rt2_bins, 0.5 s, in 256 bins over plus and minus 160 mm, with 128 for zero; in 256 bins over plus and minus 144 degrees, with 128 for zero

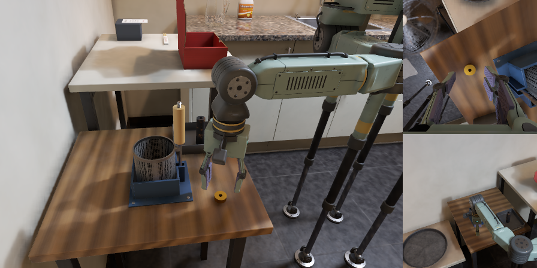R 590 483 59, 0 0 -100, 98 -22 0, 60. Base. Camera 627 925 479, 3 -83 -55, -100 -6 3

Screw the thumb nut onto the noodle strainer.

0 128 129 118 128 128 128 155 128 128 128
